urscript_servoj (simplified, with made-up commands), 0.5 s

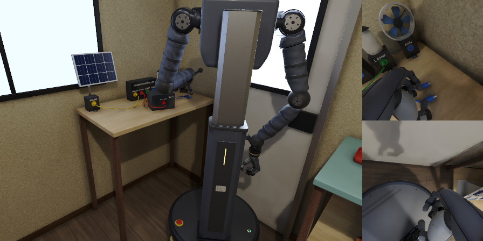R joints -9 21 -61 55 6 -31 131, 101 -151 513, -19 60 -78, 22 -74 -63, 10, tips 17 29 106, 17 65 108, 7 43 74, -10 41 66, -22 39 59. L joints 5 18 -21 97 -8 -62 74, 539 217 831, 22 -26 -94, -77 -64 0, 10, tips 18 -29 107, 18 -65 108, 6 -44 74, -10 -40 66, -21 -39 60. Torso joints 815. Base. Camera -1041 112 1319, 91 9 -40, 11 -99 3
right: servoj([-0.1650, 0.3598, -1.0702, 0.9566, 0.1037, -0.5426, 2.2946])
right: rq_move(228)
right: set_thumb([0.017, 0.029, 0.106])
right: set_index([0.017, 0.065, 0.108])
right: set_middle([0.007, 0.043, 0.074])
right: set_ring([-0.010, 0.041, 0.066])
right: set_little([-0.022, 0.039, 0.059])
left: servoj([0.0858, 0.3169, -0.3592, 1.6855, -0.1394, -1.0813, 1.2907])
left: rq_move(227)
left: set_thumb([0.018, -0.029, 0.107])
left: set_index([0.018, -0.065, 0.108])
left: set_middle([0.006, -0.044, 0.074])
left: set_ring([-0.010, -0.040, 0.066])
left: set_little([-0.021, -0.039, 0.060])
set_torso([0.815])
set_base([0.000, 0.000, 0.0000])

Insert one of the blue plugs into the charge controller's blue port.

right: servoj([-0.1651, 0.3629, -1.0706, 0.9650, 0.1063, -0.5497, 2.2936])
right: rq_move(227)
right: set_thumb([0.016, 0.029, 0.106])
right: set_index([0.017, 0.066, 0.107])
right: set_little([-0.021, 0.038, 0.059])
left: servoj([0.0976, 0.2988, -0.3829, 1.5615, -0.1654, -0.9737, 1.3169])
left: rq_move(226)
left: set_thumb([0.017, -0.028, 0.106])
left: set_middle([0.006, -0.044, 0.075])
left: set_ring([-0.010, -0.040, 0.067])
set_torso([0.814])
set_base([0.000, 0.000, -0.0001])
